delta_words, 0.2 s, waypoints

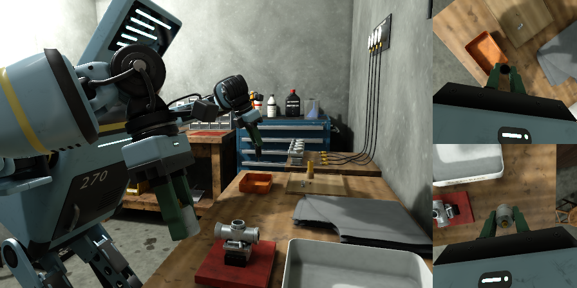R -49 176 369, 27 94 -18, -24 -11 -96, 34. L 139 182 1023, 37 92 16, 39 0 -92, 21. Base. Camera 376, -1 18 98, 100 3 0

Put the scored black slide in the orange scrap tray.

R down 1 tipaway 0 close 9 L right 9 down 21 away 41 ccw 10 close 6 B500500500
